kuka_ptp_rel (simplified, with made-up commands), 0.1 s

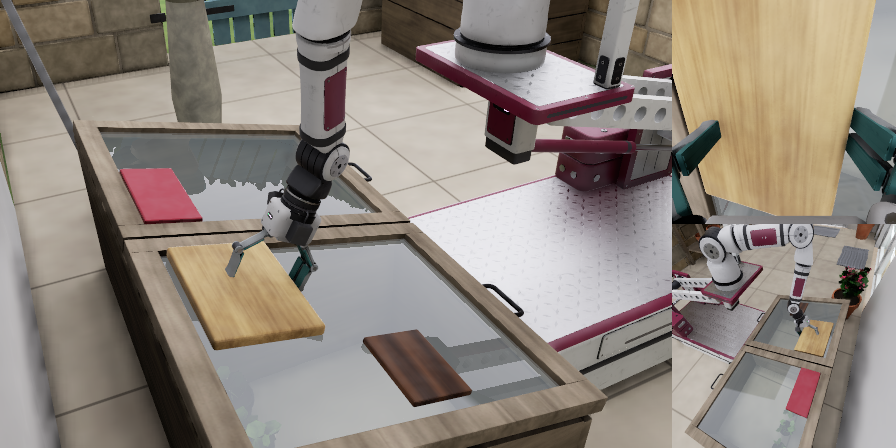R joints -19 76 -13 113 -5 -37 -67, 849 41 49, 49 -1 -87, -87 0 -49, 120. Torso joints 221. Camera 1150 942 764, -37 -76 -54, -89 45 -1

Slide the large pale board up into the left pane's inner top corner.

PTP_REL {A1 0.09, A2 -0.14, A3 -0.01, A4 -0.45, A5 -0.17, A6 0.56, A7 0.07}
